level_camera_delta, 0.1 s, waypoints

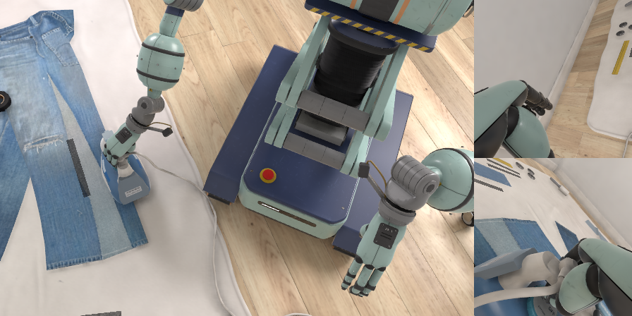R -242 1225 669, -18 98 0, -70 -12 -70, 0, tips 18 48 121, 21 58 124, 5 44 122, -13 51 122. L 319 873 274, 0 100 0, 38 0 92, 96, tips 15 12 123, 21 -106 124, 4 -106 125, -13 -107 122. Camera 1347, 8 87 49, 100 -9 0

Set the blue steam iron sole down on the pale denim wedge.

R484488486499501501500t502525486i499485495m500497499r500500500 L500500500500500500500
